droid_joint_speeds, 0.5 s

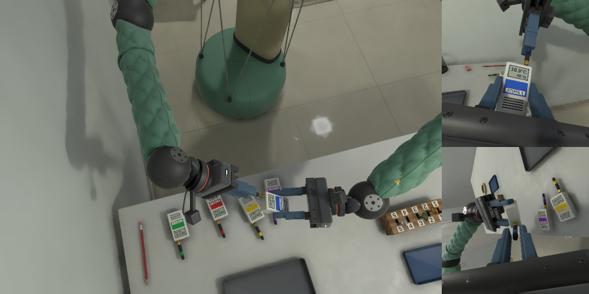R joints 62 -19 -56 58 88 -77 -160, 704 525 214, -42 69 -59, 46 -39 -79, 16. L joints -49 84 28 102 -4 38 -117, 672 597 170, 64 -74 -21, -77 -62 -18, 44. Torso joints 648. Camera 845 559 923, -25 -21 -95, -65 76 0

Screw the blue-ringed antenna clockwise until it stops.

[0.00, 0.00, 0.00, 0.00, 0.00, -0.01, -0.05, 0.99, 0.00, 0.00, 0.00, 0.00, 0.00, 0.00, 0.00, 0.69, 0.000]
